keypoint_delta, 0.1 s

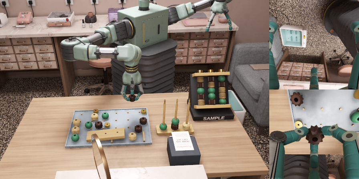R -25 723 1048, 0 100 0, -89 0 46, 29, tips 0 -21 146, 21 12 146, -20 11 146. L 475 519 1476, 0 100 0, -78 0 -62, 142, tips 0 82 147, 71 -41 147, -71 -41 147. Base. Camera 859, -1 54 84, 100 2 0

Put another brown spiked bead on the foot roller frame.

R545466483488499506514499493t500516493i480488489m521488489 L500500500500500500500500500 B500500500
